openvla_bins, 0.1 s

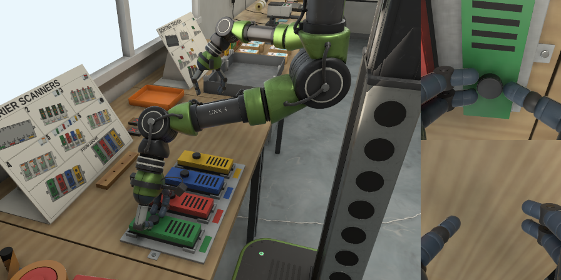R -4 -191 1319, 0 86 52, 98 -10 17, 67, tips 0 -43 145, 12 42 147, -12 42 146. L -133 193 810, 1 84 54, -32 51 -80, 24, tips 0 21 130, 12 -20 131, -12 -20 130. Base. Camera 623, 0 -86 -52

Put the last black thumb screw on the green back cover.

128 128 128 128 128 128 136 128 128 128 128 128 128 128 128 128 128 127 128 128 128 128 66 128 128 128 128 128 128 128 128 128 128 128 128
